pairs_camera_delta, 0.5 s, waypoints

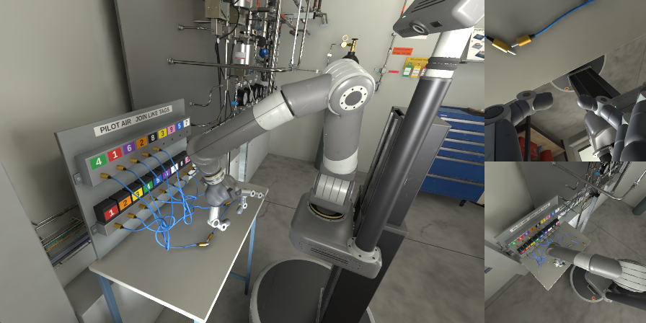R -28 197 756, 30 82 49, 68 -55 50, 36, tips 0 -31 158, 30 122 159, 0 29 160, -30 124 157. Camera 1353, 6 -89 -45

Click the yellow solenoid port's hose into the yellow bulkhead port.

position x=-81 y=+38 z=-15 rotation rx=+1.3 ry=-34.3 rz=-6.2 grip=+1 thumb thumb_x=+0 thumb_y=+0 thumb_z=+0 index index_x=+0 index_y=+3 index_z=-3 middle middle_x=+0 middle_y=+1 middle_z=+0 ring ring_x=+0 ring_y=+0 ring_z=+0
